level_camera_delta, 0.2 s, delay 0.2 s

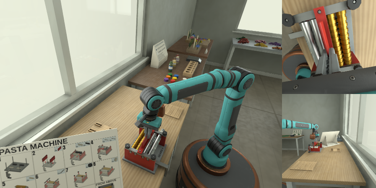R 69 608 588, 0 100 0, -90 0 43, 3. Base. Camera 740, 3 53 85, 100 -6 0

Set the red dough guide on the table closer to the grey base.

R492468516500500500497 B500500500
